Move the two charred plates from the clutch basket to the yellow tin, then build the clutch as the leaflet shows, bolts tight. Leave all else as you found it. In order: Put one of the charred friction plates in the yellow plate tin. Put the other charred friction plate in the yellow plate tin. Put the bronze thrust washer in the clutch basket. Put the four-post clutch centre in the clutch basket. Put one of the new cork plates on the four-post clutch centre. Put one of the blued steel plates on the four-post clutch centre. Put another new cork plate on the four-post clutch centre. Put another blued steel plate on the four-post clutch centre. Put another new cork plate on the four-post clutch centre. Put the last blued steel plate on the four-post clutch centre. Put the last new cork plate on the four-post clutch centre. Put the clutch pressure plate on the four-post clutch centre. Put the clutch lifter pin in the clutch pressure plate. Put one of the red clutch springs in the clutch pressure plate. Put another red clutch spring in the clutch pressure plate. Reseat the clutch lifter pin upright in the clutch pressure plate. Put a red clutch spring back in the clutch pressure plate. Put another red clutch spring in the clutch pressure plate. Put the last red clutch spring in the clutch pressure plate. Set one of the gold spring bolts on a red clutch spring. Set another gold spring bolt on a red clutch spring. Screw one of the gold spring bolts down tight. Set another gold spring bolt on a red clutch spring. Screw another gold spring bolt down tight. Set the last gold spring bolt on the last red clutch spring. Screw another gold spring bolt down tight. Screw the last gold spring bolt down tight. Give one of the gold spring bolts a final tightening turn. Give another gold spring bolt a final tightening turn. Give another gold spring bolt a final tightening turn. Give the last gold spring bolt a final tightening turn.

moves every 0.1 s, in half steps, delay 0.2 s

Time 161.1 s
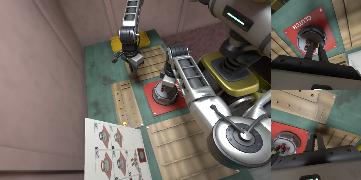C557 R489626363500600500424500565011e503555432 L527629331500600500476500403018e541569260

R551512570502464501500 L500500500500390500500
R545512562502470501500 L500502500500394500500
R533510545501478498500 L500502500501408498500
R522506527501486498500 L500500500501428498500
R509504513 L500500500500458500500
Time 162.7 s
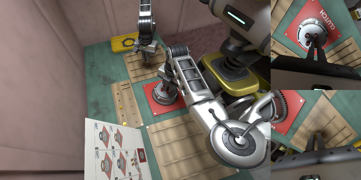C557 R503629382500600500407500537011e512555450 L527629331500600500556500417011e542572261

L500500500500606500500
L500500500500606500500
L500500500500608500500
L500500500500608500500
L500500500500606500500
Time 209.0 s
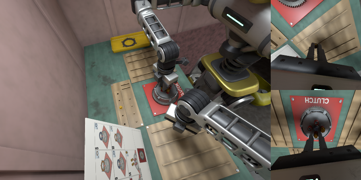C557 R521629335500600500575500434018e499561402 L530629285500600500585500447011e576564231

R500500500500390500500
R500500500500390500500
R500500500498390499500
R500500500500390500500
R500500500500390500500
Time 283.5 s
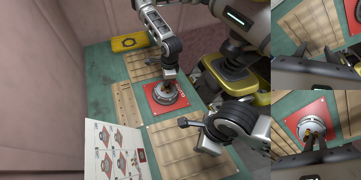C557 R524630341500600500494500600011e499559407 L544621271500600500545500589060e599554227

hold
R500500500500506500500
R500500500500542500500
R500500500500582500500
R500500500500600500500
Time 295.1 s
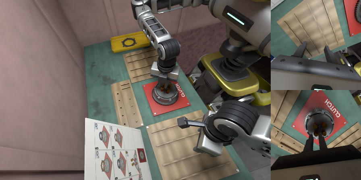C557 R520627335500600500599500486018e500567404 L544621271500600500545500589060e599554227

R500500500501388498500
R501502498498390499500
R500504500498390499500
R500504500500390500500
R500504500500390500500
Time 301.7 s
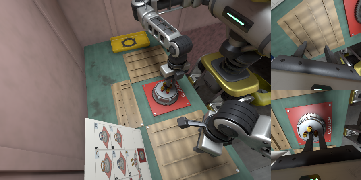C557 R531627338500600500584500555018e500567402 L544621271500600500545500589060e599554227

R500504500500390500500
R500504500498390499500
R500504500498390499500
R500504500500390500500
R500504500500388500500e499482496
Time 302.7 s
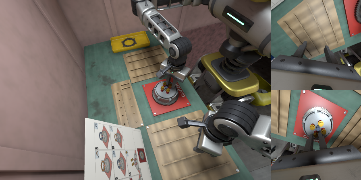C557 R531629338500600500407500537018e499561401 L544621271500600500545500589060e599554227

R500504500500450500500
R500502500500478500500
hold
hold
R498500499500500500482
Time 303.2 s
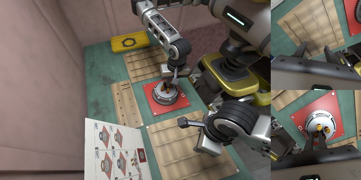C557 R531630338500600500400500494018e499561401 L544621271500600500545500589060e599554227

hold
hold
hold
R500502500500502500500
R500502500500532500500
R500502500500574500500
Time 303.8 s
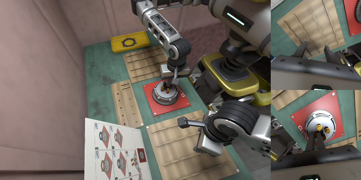C557 R531630338500600500400500494011e499561401 L544621271500600500545500589060e599554227

R500502500500598500500
R500502500500604500500
R500502500502606501500
R500502500502606501500
R500502500500604500500
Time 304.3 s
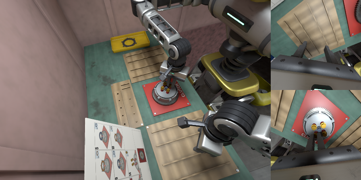C557 R531630338500600500430500572011e499564402 L544621271500600500545500589060e599554227

R500502500500604500500
R500502500500606500500
R500502500500606500500
R500502500502606501500
R500502500502606501500
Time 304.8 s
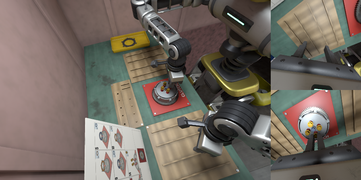C557 R531630338500600500512500599011e500567403 L544621271500600500545500589060e599554227

R500502500500604500500
R500502500500604500500
R500502500500606500500
R501502498500606500500e502508499
R501502498500606500500
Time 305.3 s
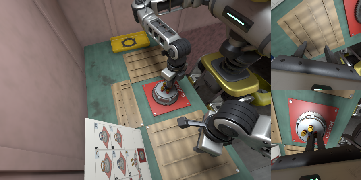C557 R531630338500600500589500545011e500571403 L544621271500600500545500589060e599554227

R500502500500606500500
R500502500500606500500
R500502500500606500500
R500502500500576500500
R500502500500534500500
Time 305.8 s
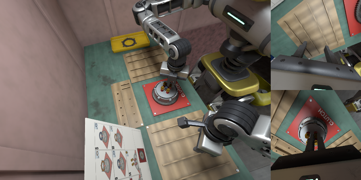C557 R531630338500600500582500443012e501575403 L544621271500600500545500589060e599554227

hold
hold
R500500500501502498510
R500500500501502498506
hold
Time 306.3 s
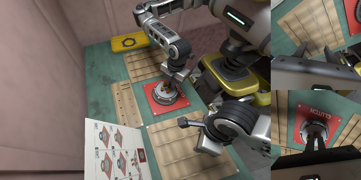C557 R531630338500600500573500431012e501576404 L544621271500600500545500589060e599554227

hold
R500498500500494500500
R500490500500480500500
R498482499499468502500
R493484502499462502500
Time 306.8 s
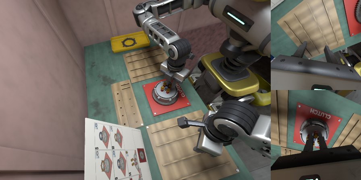C557 R531629338501600500575500433018e501575404 L544621271500600500545500589060e599554227

R487490509500460500500
R477496514501460498500
R470500517500462500500
R477502514500462500500
R487502509500452500500
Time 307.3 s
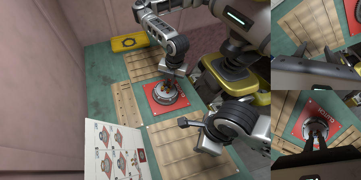C557 R527626340500600500593500464018e500572408 L544621271500600500545500589060e599554227

R495504503500426500500
R498504499500402500500
R500504500500392500500
R500504500500390500500
R500506500500390500500
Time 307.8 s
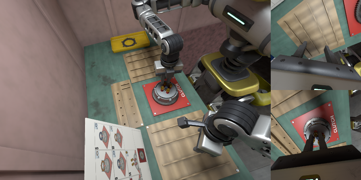C557 R524627341500600500592500540018e500569409 L544621271500600500545500589060e599554227

R500506500500390500500
R500504500500390500500
R500504500500400500500
R500504500501432498500
R500502500501464498500
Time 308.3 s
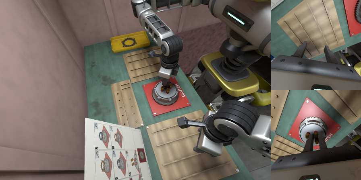C557 R524629342499600500524500597018e499567409 L544621271500600500545500589060e599554227

R500502500500486500500
hold
R500502500
R500504500500500500482
hold
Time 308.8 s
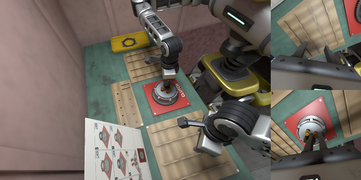C557 R524629341500600500499500600018e499567409 L544621271500600500545500589060e599554227

hold
hold
R500502500500514500500
R500502500500556500500
R500502500500592500500
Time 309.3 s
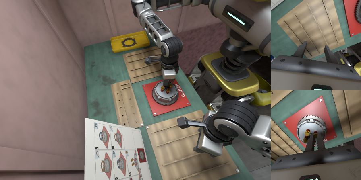C557 R524630341500600500500500600011e499567409 L544621271500600500545500589060e599554227

R500502500500608500500
R500502500500610500500e501510504
R500502500500610500500
R500502500500610500500
R500502500500610500500
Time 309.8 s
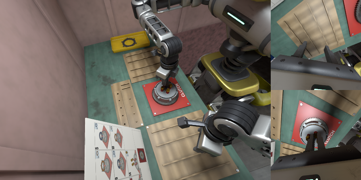C557 R524630341500600500583500556011e500570409 L544621271500600500545500589060e599554227

R500502500502610501500
R500502500502610501500
R500502500500612500500
R500502500500612500500
R500502500500598500500
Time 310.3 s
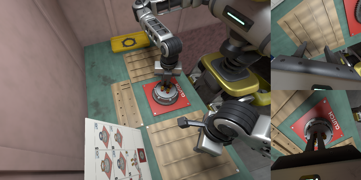C557 R524630341500600500595500469012e501575410 L544621271500600500545500589060e599554227

R500502500500556500500
R500502500500518500500
hold
hold
R500502500500500500510
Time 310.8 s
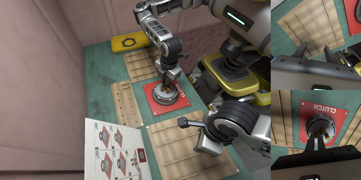C557 R524630341500600500563500423011e501577410 L544621271500600500545500589060e599554227

R500502500500500500507
hold
hold
R500498500
hold
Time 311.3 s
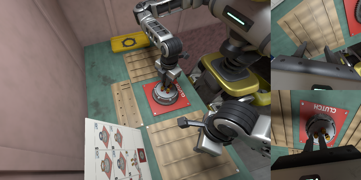C557 R524630341500600500563500423018e501577410 L544621271500600500545500589060e599554227

R500494500
R500482500
R498474508500500500540
R491476531500500500540
R483482555500500500537
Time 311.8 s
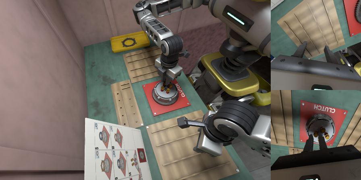C557 R524626342500600500563500423023e501575410 L544621271500600500545500589060e599554227

R477484577
R475486591
R473488596e527474605
R473490598e538476608
R473490598e550480605
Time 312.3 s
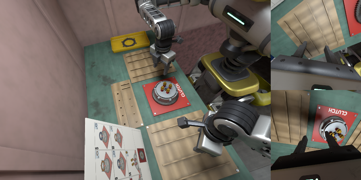C557 R518622363500600499563500423060e505571434 L544621271500600500545500589060e599554227

R473492598
R473494598
R474494594
R476496585
R480500571
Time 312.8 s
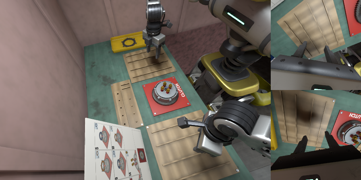C557 R511620390500600499564500423060e522565461 L544621271500600500545500589060e599554227

R486504550
R493506527
R495504511
hold
hold
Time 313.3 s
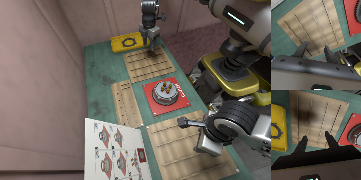C557 R508621401500600500564500423060e532563470 L544621271500600500545500589060e599554227

hold
hold
hold
hold
hold
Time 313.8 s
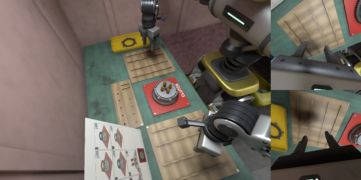C557 R507621401500600500563500423060e532563469 L544621271500600500545500589060e599554227

hold
hold
hold
